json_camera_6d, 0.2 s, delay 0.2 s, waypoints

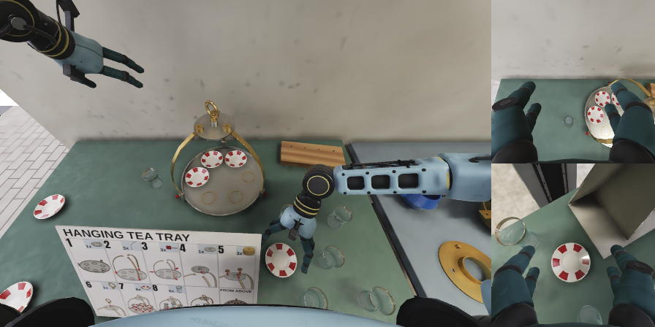R 105 235 498, -28 89 36, -85 -41 34, 108, tips 19 -62 131, 19 62 131, -19 62 131, -19 -62 131. L -330 -218 456, 0 -4 100, 100 0 0, 108, tips 18 62 131, 19 -62 131, -19 -58 131, -19 58 131. Base. Head 0 52. Camera 637, 0 -61 -79
{"right": {"position": [0.105, 0.235, 0.498], "rotation": [-0.447, 0.211, -0.870, -0.848, -0.409, 0.337], "gripper": 0.108, "thumb": [0.019, -0.062, 0.131], "index": [0.019, 0.062, 0.131], "middle": [-0.019, 0.062, 0.131], "ring": [-0.019, -0.062, 0.131]}, "left": {"position": [-0.330, -0.218, 0.456], "rotation": [-0.002, -0.999, -0.043, 1.000, -0.002, 0.003], "gripper": 0.108, "thumb": [0.018, 0.062, 0.131], "index": [0.019, -0.062, 0.131], "middle": [-0.019, -0.058, 0.131], "ring": [-0.019, 0.058, 0.131]}, "base": [0.000, 0.000, 0.000], "head": [-0.001, 0.909]}

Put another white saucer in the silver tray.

{"right": {"position": [0.104, 0.262, 0.513], "rotation": [-0.416, 0.213, -0.884, -0.863, -0.400, 0.310], "gripper": 0.108, "thumb": [0.019, -0.062, 0.131], "index": [0.019, 0.062, 0.131], "middle": [-0.019, 0.062, 0.131], "ring": [-0.019, -0.062, 0.131]}, "left": {"position": [-0.329, -0.218, 0.456], "rotation": [0.006, -0.999, -0.037, 1.000, 0.006, 0.001], "gripper": 0.107, "thumb": [0.018, 0.062, 0.131], "index": [0.019, -0.062, 0.131], "middle": [-0.019, -0.058, 0.131], "ring": [-0.019, 0.058, 0.131]}, "base": [0.000, 0.000, 0.000], "head": [0.001, 0.917]}
